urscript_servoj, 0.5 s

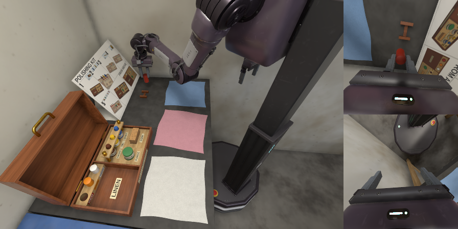R joints -61 23 -16 142 15 -78 13, 153 -190 933, 0 0 -100, 0 100 0, 110. L joints 25 -1 -5 71 48 -94 -84, 564 239 928, 5 -3 -100, 66 75 1, 27. Torso joints 886. Base. Camera -237 602 1508, 56 -37 -74, -60 -80 -5
servoj([-1.0574, 0.4040, -0.2787, 2.4723, 0.2600, -1.3636, 0.2290]) # right
rq_move(0) # right
servoj([0.4290, -0.0118, -0.0881, 1.2437, 0.8401, -1.6439, -1.4729]) # left
rq_move(191) # left
set_torso([0.886])
set_base([0.000, 0.000, 0.0000])

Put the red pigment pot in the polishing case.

servoj([-1.0558, 0.4041, -0.2786, 2.4730, 0.2598, -1.3659, 0.2291]) # right
servoj([0.1404, 0.1669, -0.0682, 1.6232, 0.9831, -1.8107, -1.5497]) # left
rq_move(254) # left
set_base([0.000, 0.000, 0.0004])
